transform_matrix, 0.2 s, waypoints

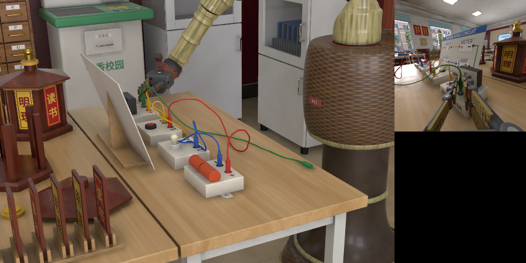R 710 -282 856, 70 71 -8, 71 -70 0, 12. Camera 1400 1476 1407, -42 -84 -35, -89 46 -3
matrix: 0.057 0.713 0.698 0.710 0.061 -0.701 0.711 -0.282 0.996 0.002 -0.084 0.856; gripper: 0.012

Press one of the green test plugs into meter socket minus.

matrix: 0.067 0.714 0.697 0.709 0.077 -0.700 0.710 -0.282 0.995 0.006 -0.102 0.843; gripper: 0.000
